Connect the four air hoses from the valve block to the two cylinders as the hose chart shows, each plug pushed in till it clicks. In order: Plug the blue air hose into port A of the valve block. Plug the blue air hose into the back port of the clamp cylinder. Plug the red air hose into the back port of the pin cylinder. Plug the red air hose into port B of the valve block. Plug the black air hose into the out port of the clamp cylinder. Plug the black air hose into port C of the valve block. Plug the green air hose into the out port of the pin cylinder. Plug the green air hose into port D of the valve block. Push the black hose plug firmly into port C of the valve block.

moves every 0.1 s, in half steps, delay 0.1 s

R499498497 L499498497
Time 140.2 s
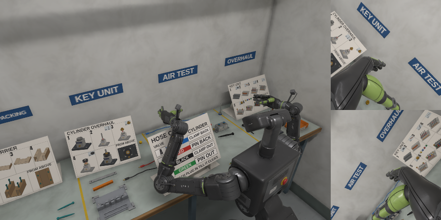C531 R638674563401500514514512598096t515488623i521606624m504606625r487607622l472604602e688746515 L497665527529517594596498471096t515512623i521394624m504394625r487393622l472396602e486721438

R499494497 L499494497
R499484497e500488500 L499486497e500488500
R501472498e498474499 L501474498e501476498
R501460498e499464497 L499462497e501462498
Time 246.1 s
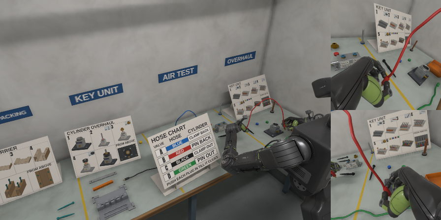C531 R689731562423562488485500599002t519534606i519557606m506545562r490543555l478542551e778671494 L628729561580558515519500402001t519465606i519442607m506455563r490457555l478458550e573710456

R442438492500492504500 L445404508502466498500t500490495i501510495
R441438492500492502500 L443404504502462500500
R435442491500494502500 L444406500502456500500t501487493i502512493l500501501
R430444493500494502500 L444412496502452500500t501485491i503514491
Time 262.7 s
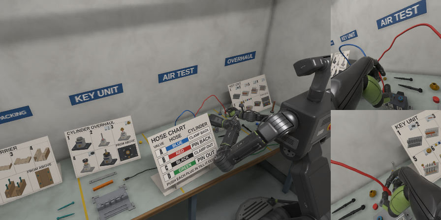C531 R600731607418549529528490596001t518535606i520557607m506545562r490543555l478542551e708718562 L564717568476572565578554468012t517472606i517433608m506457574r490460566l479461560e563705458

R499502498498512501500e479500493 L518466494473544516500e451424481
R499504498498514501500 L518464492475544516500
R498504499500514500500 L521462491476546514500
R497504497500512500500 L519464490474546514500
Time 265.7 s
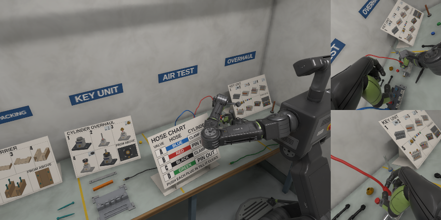C531 R590738600430550551557495582001t518535606i520557607m506545562r490543555l478542551e685717552 L576694557494598519477517404012t517472606i517433608m506457574r490460566l479461560e545664456

R494512498498500501500e488490507
R499508502e491490510
R501506504e495492511
R501504504e493492511
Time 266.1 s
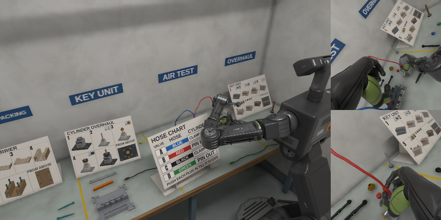C531 R588740599430550551557496582001t518535606i520557607m506545562r490543555l478542551e682715553 L576694558494598519477517404012t517472606i517433608m506457574r490460566l479461560e545664457

R501504502e494492509
R501504502e494490509
R502506501e496490509
R504504501e496492509
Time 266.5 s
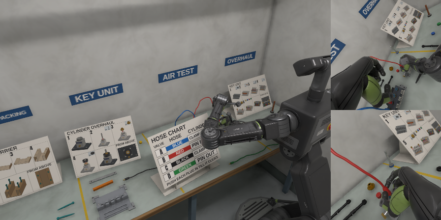C531 R587742600430550551557496582001t518535606i520557607m506545562r490543555l478542551e681713555 L576694558494598519477517404012t517472606i517433608m506457574r490460566l479461560e545664456

R507502498e498494508
R508502494e500496508
R508504492t502511495i501489494e500496508
R508504494t502514493i501487492e500496508
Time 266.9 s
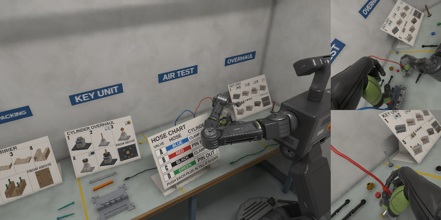C531 R588743599430549551557496582001t519535606i520557607m506545562r490543555l478542551e682712558 L576694558494598519477517404012t517472606i517433608m506457574r490460566l479461560e545664456

R505506495t502516492i502485491e498494508
Rt502517490i503483488e497494505
R504502499t502519488i502481486
Rt503521487i504480485
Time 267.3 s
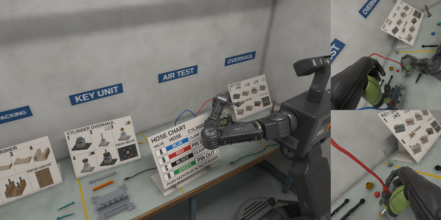C531 R588743599430549552557496582001t519536606i520558608m506545562r490543555l478542551e681711560 L576694558494598519477517404012t517472606i517433608m506457574r490460566l479461560e545664456

Rt502521487
hold
hold
hold
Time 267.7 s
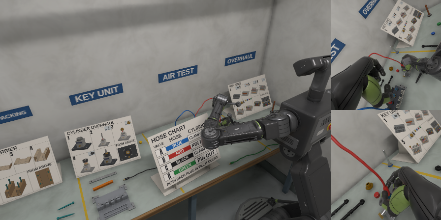C531 R589743599430549552557496582000t520536606i518557607m506545562r490543555l478542551e682711560 L576694558494598519477517404012t517472606i517433608m506457574r490460566l479461560e545664456

R503502490492500490500e490488508
R501500488486500482500e481476516
R499500487485500480500e477472517
R501502488485500480500e478474515
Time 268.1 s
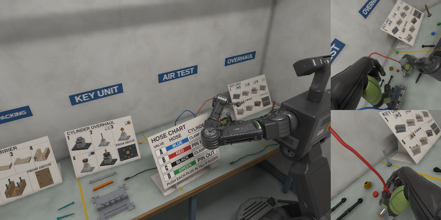C531 R589744599435558549557496582000t520536606i518558608m506545562r490543555l478542551e679707563 L576694558494598519477517404012t517472606i517433608m506457574r490460566l479461560e545664456

Re485482509
R501502488495498495500
hold
hold
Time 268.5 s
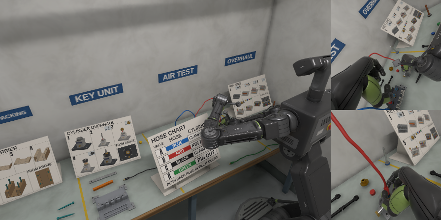C531 R589744599439565546557495582000t520536606i518558608m506545562r490543555l478542551e677704565 L576694558494598519477517404012t517472606i517433608m506457574r490460566l479461560e545664456

hold
R503502488498500499500
R501508488t500520488i505479484
R502512486
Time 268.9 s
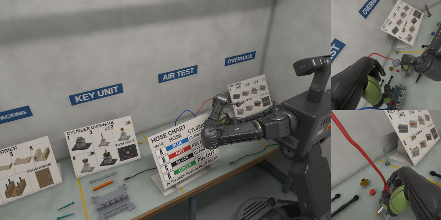C531 R589744599440565546557495582000t520536606i518558608m506545562r490543555l478542551e677704564 L576694558494598519477517404012t517472606i517433608m506457574r490460566l479461560e545664456

R502514484
R502514484
hold
hold
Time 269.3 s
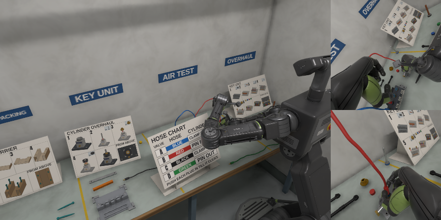C531 R589744599440565547557494582000t520537606i519559608m506545562r490543555l478542551e677704564 L576694558494598519477517404012t517472606i517433608m506457574r490460566l479461560e545664456

R502512486
hold
R502514486
hold
Rt500520486i504478485
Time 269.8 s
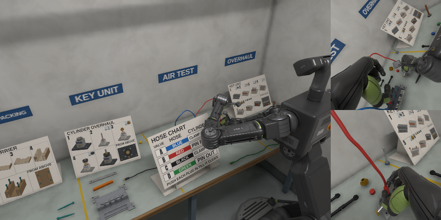C531 R589744599440565547557494582000t520537606i519559608m506545562r490543555l478542551e677704564 L576694558494598519477517404012t517472606i517433608m506457574r490460566l479461560e545664456

hold
hold
hold
hold
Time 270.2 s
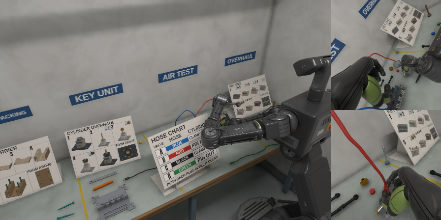C531 R589744598440565547557494582000t521537606i519559608m506545562r490543555l478542551e677704564 L576694558494598519477517404012t517472606i517433608m506457574r490460566l479461560e545664456

R502498492498500499500t500510494i502488493
R503498488t500499500i500499500
R503496488498500501500t500498500i499502500
R503492490t500495502i498504500
R502484492t499492500i499506499m500499503r500499502l500499501
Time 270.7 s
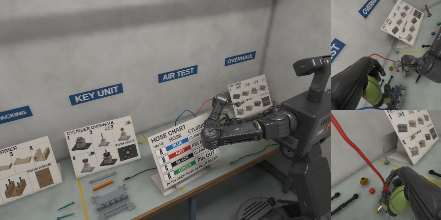C531 R589744597440566546557495582003t521536606i519562609m506545562r490543555l478542551e677705564 L576694558494598519477517404012t517472606i517433608m506457574r490460566l479461560e545664456

R501478496t498493500i499505498m500499507r500498506l501498505
R502478501t498496499m500498507r500499504l500499504
R504484501t498498500i499500499m500499507r500497504l501498504
Ri499499500m500500505r500499505l500499504
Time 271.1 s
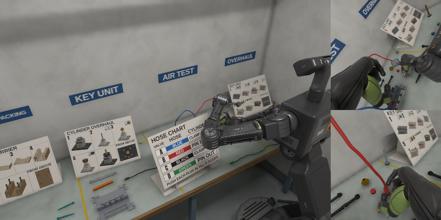C531 R589741597440565546557496582012t519529606i518567607m506543569r490541560l478540555e677704565 L576694557494598519477517404012t517472606i517433608m506457574r490460566l479461560e545664456

Rm500501504l501499504
Rl500501503
Rr500500502l500500502
Rl500500501
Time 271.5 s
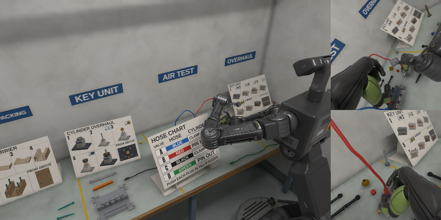C531 R589740597440565546557496582012t518528606i517567608m506544574r490540565l479539559e677704565 L576694558494598519477517404012t517472606i517433608m506457574r490460566l479461560e545664456

hold
R502498501
R503498505
R505498512
hold
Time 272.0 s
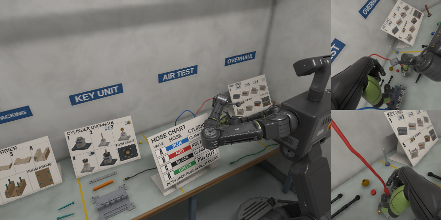C531 R589740598440565546557496582012t518528606i517567608m506544574r490540566l478539560e678704565 L576694558494598519477517404012t517472606i517433608m506457574r490460566l479461560e545664456

hold
hold
Rt500505500i501495500
hold
hold
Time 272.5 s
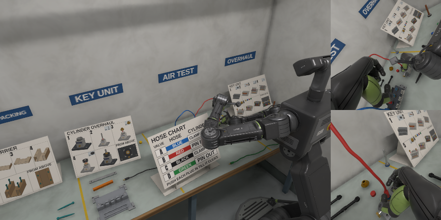C531 R589740599440565546557496582011t518529606i517566608m506544574r490540566l478539560e678704565 L576694558494598519477517404012t517472606i517433608m506457574r490460566l479461560e545664456

Ri500495500
Ri500495500
Rt499501500i500495500
Rt500503500i501495500
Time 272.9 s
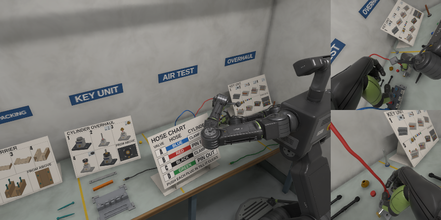C531 R589740599440565546557496582003t518533606i518558608m506544574r490540566l478539560e678704565 L576694558494598519477517404012t517472606i517433608m506457574r490460566l479461560e545664456

Rt500503500i501495500
Rt501503498i501496498
R502498501t501512493i502489492m500500498r500501498l501501498
R502498501t502520487i504482486m500500497r500500497
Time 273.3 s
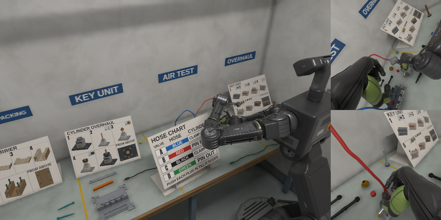C531 R589740599440565546557496582002t518534607i519557609m506544574r490540566l478539560e678704565 L576694558494598519477517404012t517472606i517433608m506457574r490460566l479461560e545664456

Rt503522485i505480484m500500497l501500497
Rt503524485i505478484m500500497r500500497l500500497
Rm500500497r500500497
Rm500500497r500500497l500500498
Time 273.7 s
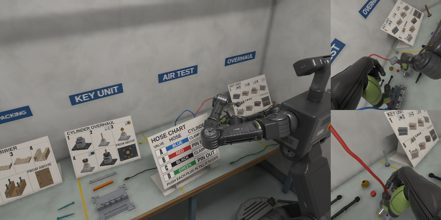C531 R589740599440565546557496582002t518534607i519557609m507544570r490540562l479540556e678704565 L576694558494598519477517404012t517472606i517433608m506457574r490460566l479461560e545664456

Rt503524484m500500497r500500497l501501498
hold
Ri505478483m500500497r500501497l500501498
hold
Rm500500497l500500498
R502506499
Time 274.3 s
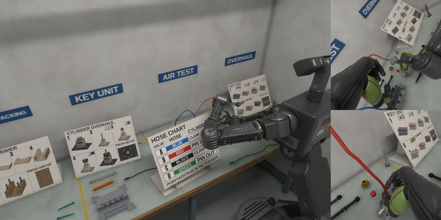C531 R589740599440565546557496582001t518534607i519557609m507544565r491541558l479541553e678704565 L576694557494598519477517404012t517472606i517433608m506457574r490460566l479461560e545664456

R503512495m500501498r499501499l500501499
R502514492
R502516492
R502516492r500502499
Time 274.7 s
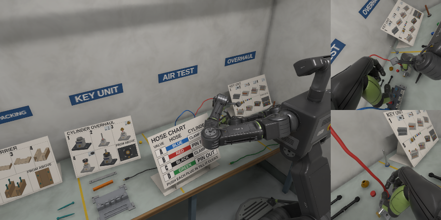C531 R589740598440565546558495582002t519534608i519556608m507545563r490541557l478541551e678704565 L576694557494598519477517404012t517472606i517433608m506457574r490460566l479461560e545664456

R503516495
R503518495
hold
R503516497i504480486
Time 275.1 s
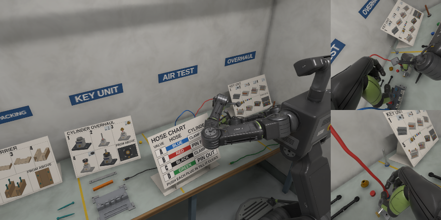C531 R589741598439565546558495582002t521533608i519556607m507545563r490543556l478542551e678704565 L576694558494598519477517404012t517472606i517433608m506457574r490460566l479461560e545664456

hold
R505516497
R505518497
hold
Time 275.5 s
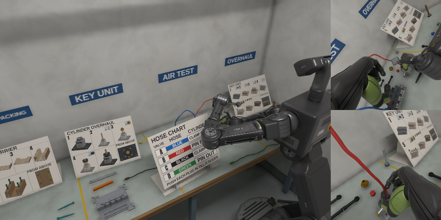C531 R589741598439565546557496582002t521533608i519556607m507545563r490543556l478542551e678704565 L576694557494598519477517404012t517472606i517433608m506457574r490460566l479461560e545664456

hold
R505516497
hold
Rt498523483i502486494
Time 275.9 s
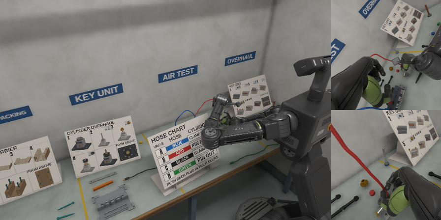C531 R590742598439565546557496582000t523535608i520550602m507545563r490543556l478542551e678705565 L576694558494598519477517404012t517472606i517433608m506457574r490460566l479461560e545664456

hold
hold
Rt499525482i503485493
hold
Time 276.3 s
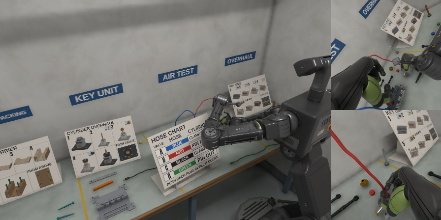C531 R590742598439565546557496582000t523535609i520550603m507545563r490543556l478542551e678705565 L576694557494598519477517404012t517472606i517433608m506457574r490460566l479461560e545664457

hold
R502514501t499526481i503484492
R500516500
hold
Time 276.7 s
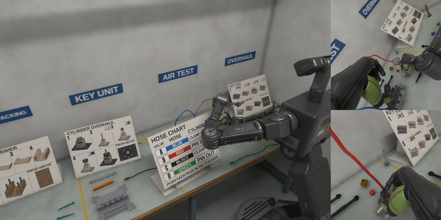C531 R589742598439565546557496582000t522534609i520549603m507545563r490543556l478542551e678705564 L576694557494598519477517404012t517472606i517433608m506457574r490460566l479461560e545664457

R503516497
hold
hold
R502518499
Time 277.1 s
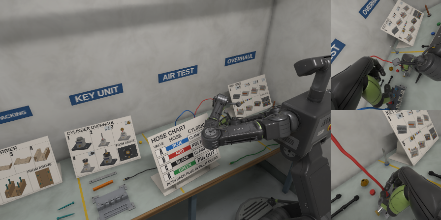C531 R589742598439564546557496582000t522534609i520549603m507545563r490543556l478542551e678705564 L576694557494598519477517404012t517472606i517433608m506457574r490460566l479461560e545664457

hold
hold
hold
hold
hold
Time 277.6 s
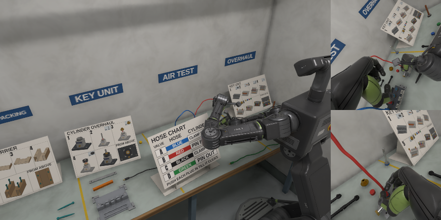C531 R589742598439564546557496582000t522534609i520549603m507545563r490543556l478542551e678705564 L576694557494598519477517404012t517472606i517433608m506457574r490460566l479461560e545664457

hold
hold
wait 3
R504510499t500526482i503485492
R504504499t498518488i501494498m500500502r500498502l500500501
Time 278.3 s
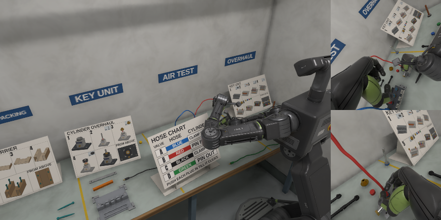C531 R589742598439565546557496582000t522534609i520549603m507545563r490543556l478542551e678705564 L576694557494598519477517404012t517472606i517433608m506457574r490460566l479461560e545664457

R502504499t496504496i498508503m500499507r500499503l501498506
R505502497t495494498i497516504r500499506l501498507
R517498490t495492499i497518505m500499509r500499505
R528492480500498500500i498516504l500499504
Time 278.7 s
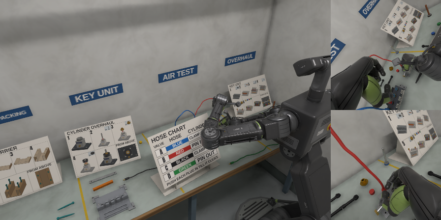C531 R590742597440566546557496582007t518531607i518562607m507543570r490541561l479540558e679705564 L576694558494598519477517404012t517472606i517433608m506457574r490460566l479461560e545664456

R540486473t499496499i499505501r500500502l500500502
R550482474501496498500i500499500r500500502l500500501 L500494500
R563482496503486490500r500500502e560498538 L486488507498494501500
R576482524503474482500r500500502e585482561 L468482512494488500500
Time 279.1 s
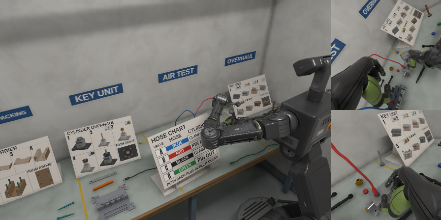C531 R600739593439567543553494585013t517527606i517567608m507543574r490541564l479539560e689707569 L574693558493598519479517404012t517472606i517433608m506457574r490460566l479461560e545664457

R593480547505464474500r500500502e613464575 L452476519492486500500
R605478556506456469500r500499501e631448575 L444472518489484501500
R611474560507452467500r500499501e642430568 L439472513489482501500
R613472558505452464500e642418551 L436474506492480500500
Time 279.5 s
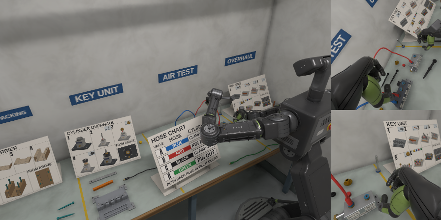C531 R619736602444577530527483595012t517527606i517566608m507543574r490540566l479539560e708701581 L564689561492599511488511401012t517472606i517433608m506457574r490460566l479461560e544662460

R614470556505454464500e638408534 L434476499494480500500
R614470556505456464500e632406516 L434482493493482502500
R610470553505456464500e620406500 L435486487493482502500
R603472549505460466500 L439490482494482500500
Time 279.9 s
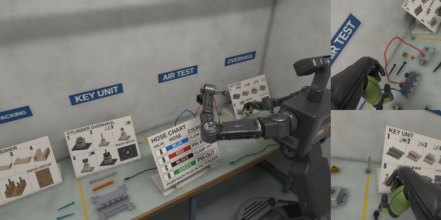C531 R646730615461591515484477596012t517527606i517566608m507543574r490540566l479539560e744677589 L548685560491600504504505400012t517472606i517433608m506457574r490460566l479461560e544659462

R590474542505466472500 L445492480496486501500
R574478534504472476500 L456494480498488501500
R552484524503478482500 L469496484498492499500
R535488515501486488500 L478498488498494499500
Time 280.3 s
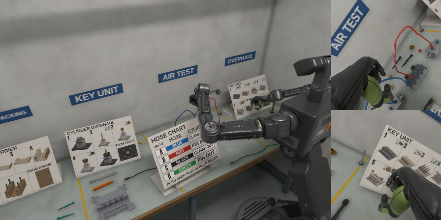C531 R662726622474596511462479590012t517527606i517566608m507543574r490540566l479539560e757667585 L539684557491600501513502401012t517472606i517433608m506457574r490460566l479461560e544658460

R519492507502494494500 L489500493
R508496502
hold
hold
hold
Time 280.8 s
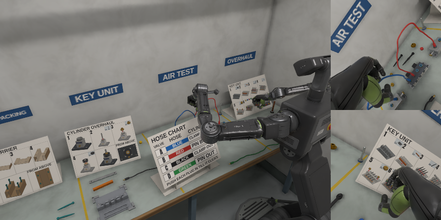C531 R665725624477597510457480588012t517527606i517566608m507543574r490540566l479539560e761665583 L537684556491600500514501401012t517472606i517433608m506457574r490460566l479461560e544658459

hold
R499500496 L501498496
hold
hold
R501498498 L501496498
